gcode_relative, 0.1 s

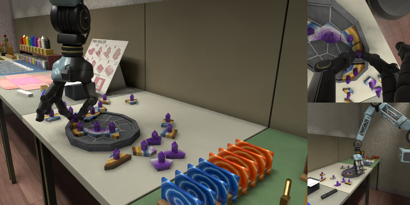R 578 37 922, -4 3 -100, -77 64 5, 10, tips 0 -18 175, 30 94 176, 0 15 177, -30 96 176. Base. Camera 279 -646 1171, 65 70 -29, 74 -68 1

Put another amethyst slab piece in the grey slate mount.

G91 G1 X0.2 Y-0.4 Z-2.3 A0.0 B0.0 C0.0 S0.0
